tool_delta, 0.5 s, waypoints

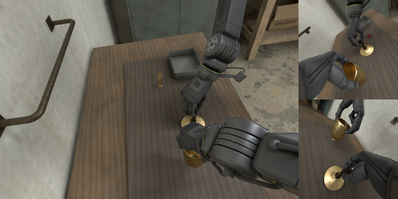R 95 489 380, 0 100 -1, -80 0 -60, 11, tips 13 28 104, 20 51 105, 5 52 105, -8 34 51, -18 34 46. L 69 444 228, 0 100 1, 49 1 -87, 48, tips 13 -7 105, 20 -68 105, 5 -68 105, -8 -36 47, -19 -35 43. Camera 1316, -8 74 67, 99 10 0

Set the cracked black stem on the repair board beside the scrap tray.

R500499458500500500489t501517494i498491497m500491496r500500497l500501498 L500500500500500500485t501474496i499513498m500513497r499500500l500500500
